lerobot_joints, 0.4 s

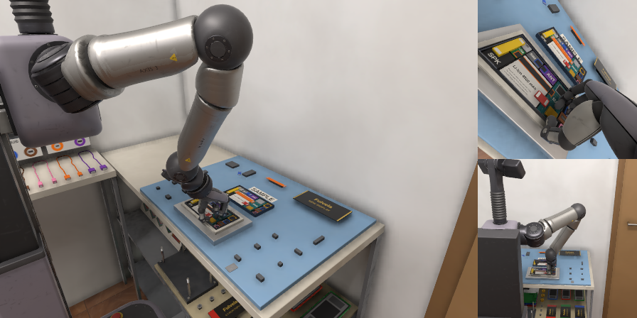R joints 118 49 -3 138 -6 49 -44, 303 -216 36, -11 1 -99, 99 0 -11, 8, tips 15 24 91, 15 52 92, 6 38 53, -8 36 47. Torso joints 795. Base. Camera -28 -756 486, 56 72 -40, 78 -62 -2
{"j1.pos": 118.1, "j2.pos": 48.7, "j3.pos": -2.7, "j4.pos": 137.8, "j5.pos": -6.3, "j6.pos": 49.4, "j7.pos": -44.2, "grip.pos": 10, "thumb_x.pos": 14.9, "thumb_y.pos": 24.4, "thumb_z.pos": 90.5, "index_x.pos": 14.8, "index_y.pos": 52.3, "index_z.pos": 91.7, "middle_x.pos": 5.5, "middle_y.pos": 37.9, "middle_z.pos": 52.9, "ring_x.pos": -8.5, "ring_y.pos": 35.6, "ring_z.pos": 47.2, "t1.pos": 794.9, "forward.pos": 0.0, "left.pos": 0.0, "turn_left.pos": 0.0}

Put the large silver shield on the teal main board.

{"j1.pos": 122.1, "j2.pos": 48.1, "j3.pos": -5.3, "j4.pos": 139.4, "j5.pos": -6.6, "j6.pos": 47.8, "j7.pos": -44.7, "grip.pos": 25, "thumb_x.pos": 13.6, "thumb_y.pos": 16.8, "thumb_z.pos": 90.8, "index_x.pos": 14.1, "index_y.pos": 61.7, "index_z.pos": 91.6, "middle_x.pos": 5.5, "middle_y.pos": 37.1, "middle_z.pos": 60.9, "ring_x.pos": -8.4, "ring_y.pos": 33.4, "ring_z.pos": 55.1, "t1.pos": 794.9, "forward.pos": -0.1, "left.pos": 0.0, "turn_left.pos": 0.0}
